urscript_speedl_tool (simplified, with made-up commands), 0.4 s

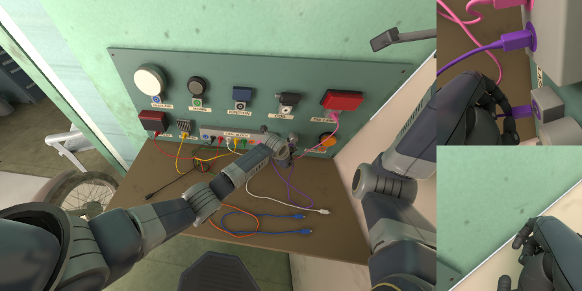R 455 89 371, 66 57 49, 22 -77 60, 25, tips 17 20 106, 16 75 107, 6 44 74, -10 40 66, -21 39 59. L 337 562 434, 90 24 37, 26 -97 0, 0, tips 17 -37 106, 18 -58 111, 6 -44 63, -10 -41 56, -22 -41 51. Base. Camera 655, 0 76 65, 100 0 0

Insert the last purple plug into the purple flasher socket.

right: speedl(in_tool([-0.001, 0.000, -0.001, 0.00, 0.00, 0.00]), a=5)
right: rq_move(188)
right: set_thumb([0.000, 0.000, 0.000])
right: set_index([0.000, 0.000, 0.000])
right: set_middle([0.000, 0.000, 0.000])
right: set_ring([0.000, 0.000, 0.000])
right: set_little([0.000, 0.000, 0.000])
left: speedl(in_tool([0.027, 0.016, 0.005, 0.20, 0.01, -0.32]), a=5)
left: rq_move(254)
left: set_thumb([0.002, -0.008, -0.008])
left: set_index([0.002, 0.005, -0.011])
left: set_middle([0.000, -0.002, -0.002])
left: set_ring([0.001, -0.004, -0.001])
left: set_little([0.000, 0.000, 0.000])
set_base([0.000, 0.000, 0.000])
